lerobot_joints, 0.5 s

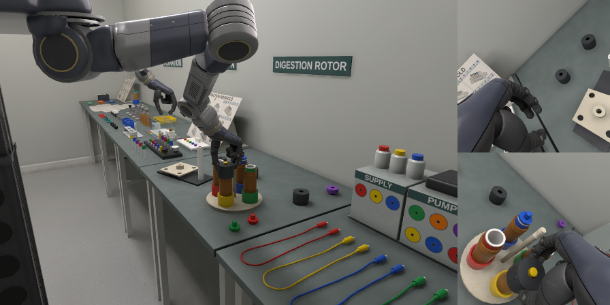R joints 28 95 -123 107 40 -55 99, 478 -87 926, 0 0 -100, 100 10 0, 44, tips 14 17 124, 24 77 125, 6 75 125, -10 40 61, -21 40 55. L joints 91 91 -95 106 84 -48 9, 452 379 1033, 0 0 -100, -99 15 0, 23, tips 15 -28 124, 24 -66 125, 6 -66 125, -10 -40 66, -22 -39 60. Torso joints 637. Base. Camera 27 -891 1245, 48 83 -29, 87 -50 -1
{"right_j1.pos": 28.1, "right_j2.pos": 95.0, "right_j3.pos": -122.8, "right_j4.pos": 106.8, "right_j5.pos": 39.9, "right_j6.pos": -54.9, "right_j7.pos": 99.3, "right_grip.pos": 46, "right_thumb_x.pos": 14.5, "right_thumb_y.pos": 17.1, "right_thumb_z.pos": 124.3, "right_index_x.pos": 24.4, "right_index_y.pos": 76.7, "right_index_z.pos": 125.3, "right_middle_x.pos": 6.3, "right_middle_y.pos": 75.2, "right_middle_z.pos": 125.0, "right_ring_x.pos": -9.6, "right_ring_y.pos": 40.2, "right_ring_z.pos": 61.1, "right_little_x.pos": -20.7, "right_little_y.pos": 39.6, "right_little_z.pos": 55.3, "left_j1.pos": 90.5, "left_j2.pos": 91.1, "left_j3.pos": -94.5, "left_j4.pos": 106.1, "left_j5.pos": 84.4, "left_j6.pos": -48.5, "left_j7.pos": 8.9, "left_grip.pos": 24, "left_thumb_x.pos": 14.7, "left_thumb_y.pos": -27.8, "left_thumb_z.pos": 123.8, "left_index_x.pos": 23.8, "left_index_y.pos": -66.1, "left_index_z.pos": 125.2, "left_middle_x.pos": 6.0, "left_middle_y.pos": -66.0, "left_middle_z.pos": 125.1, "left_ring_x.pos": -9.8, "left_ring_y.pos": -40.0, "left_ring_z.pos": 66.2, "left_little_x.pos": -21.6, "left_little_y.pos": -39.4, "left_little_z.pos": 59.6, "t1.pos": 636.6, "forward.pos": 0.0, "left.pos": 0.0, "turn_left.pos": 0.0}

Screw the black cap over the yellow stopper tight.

{"right_j1.pos": 12.7, "right_j2.pos": 85.5, "right_j3.pos": -113.0, "right_j4.pos": 91.9, "right_j5.pos": 56.2, "right_j6.pos": -91.9, "right_j7.pos": 133.6, "right_grip.pos": 31, "right_thumb_x.pos": 17.2, "right_thumb_y.pos": 32.7, "right_thumb_z.pos": 121.4, "right_index_x.pos": 23.1, "right_index_y.pos": 68.1, "right_index_z.pos": 124.2, "right_middle_x.pos": 6.3, "right_middle_y.pos": 69.0, "right_middle_z.pos": 123.7, "right_ring_x.pos": -9.6, "right_ring_y.pos": 40.6, "right_ring_z.pos": 57.7, "right_little_x.pos": -21.1, "right_little_y.pos": 40.4, "right_little_z.pos": 52.0, "left_j1.pos": 90.2, "left_j2.pos": 91.1, "left_j3.pos": -94.5, "left_j4.pos": 105.8, "left_j5.pos": 84.4, "left_j6.pos": -48.5, "left_j7.pos": 9.0, "left_grip.pos": 24, "left_thumb_x.pos": 14.8, "left_thumb_y.pos": -27.8, "left_thumb_z.pos": 123.8, "left_index_x.pos": 23.8, "left_index_y.pos": -65.4, "left_index_z.pos": 125.2, "left_middle_x.pos": 6.0, "left_middle_y.pos": -66.1, "left_middle_z.pos": 125.1, "left_ring_x.pos": -9.9, "left_ring_y.pos": -39.9, "left_ring_z.pos": 66.2, "left_little_x.pos": -21.4, "left_little_y.pos": -39.5, "left_little_z.pos": 59.7, "t1.pos": 636.0, "forward.pos": 0.1, "left.pos": 0.1, "turn_left.pos": 0.0}
